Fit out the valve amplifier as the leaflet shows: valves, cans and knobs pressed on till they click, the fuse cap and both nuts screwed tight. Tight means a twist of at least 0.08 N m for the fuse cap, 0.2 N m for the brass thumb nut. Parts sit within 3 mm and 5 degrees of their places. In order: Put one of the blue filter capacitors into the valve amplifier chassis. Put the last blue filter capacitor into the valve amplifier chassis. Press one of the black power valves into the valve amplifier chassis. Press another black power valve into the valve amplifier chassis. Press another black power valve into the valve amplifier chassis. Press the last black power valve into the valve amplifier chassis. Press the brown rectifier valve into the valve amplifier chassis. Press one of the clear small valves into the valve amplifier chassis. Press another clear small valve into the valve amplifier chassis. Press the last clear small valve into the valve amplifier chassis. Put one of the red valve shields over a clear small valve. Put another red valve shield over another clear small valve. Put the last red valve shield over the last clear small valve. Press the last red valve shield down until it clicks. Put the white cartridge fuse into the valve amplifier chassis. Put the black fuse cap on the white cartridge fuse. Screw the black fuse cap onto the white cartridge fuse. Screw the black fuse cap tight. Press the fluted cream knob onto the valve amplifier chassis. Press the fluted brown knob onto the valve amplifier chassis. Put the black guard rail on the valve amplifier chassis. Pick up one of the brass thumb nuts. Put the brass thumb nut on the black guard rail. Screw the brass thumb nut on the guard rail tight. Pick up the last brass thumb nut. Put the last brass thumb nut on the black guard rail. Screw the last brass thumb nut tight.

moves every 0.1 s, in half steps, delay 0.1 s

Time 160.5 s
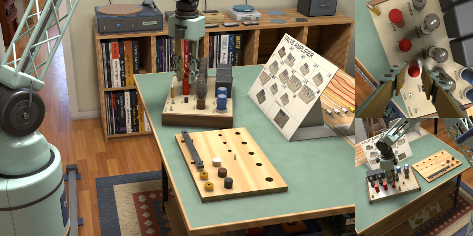C527 R510669683500600500585500447039e448508620

hold
R500500500500500500461
hold
hold
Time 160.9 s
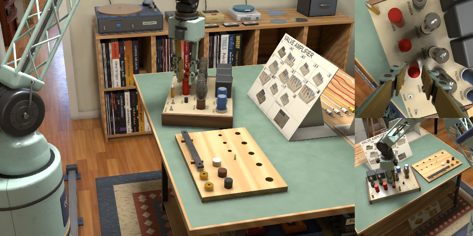C527 R510669683500600500585500447038e448507619

hold
hold
hold
hold
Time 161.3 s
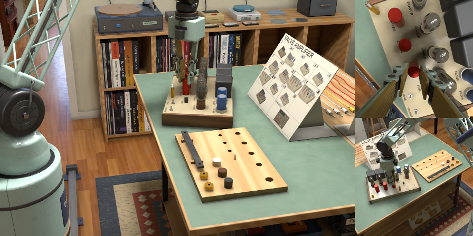C527 R510669683500600500585500447028e448507619

R501496502
hold
hold
R500496500500500500511
hold
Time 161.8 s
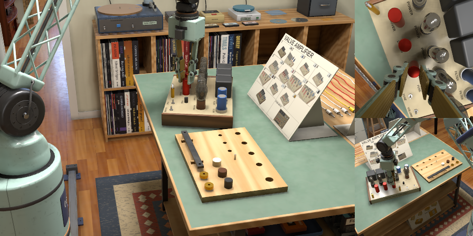C527 R511669683500600500585500447028e448508620

hold
hold
R500494500
R500484500
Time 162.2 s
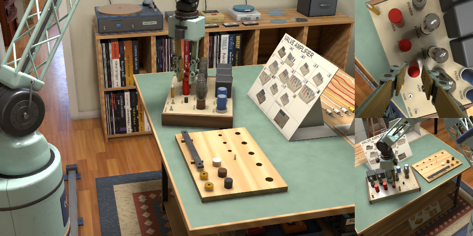C527 R511668683500600500585500447039e448507619

R500464500
R500440500
R502422492
R507418478
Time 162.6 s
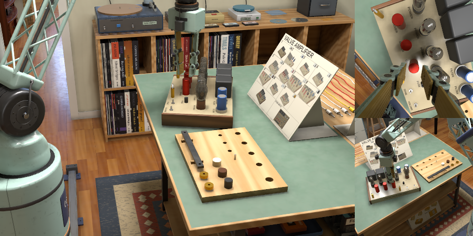C527 R511659683500600500585500447039e445504616

R517430453
R524448424
R531470405
R534486396
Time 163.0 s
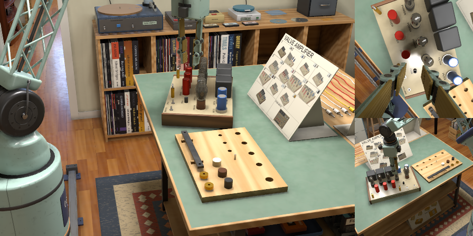C527 R515645668500600501585500447039e440497602

R536500395
R535508393
R535512393
R536516395
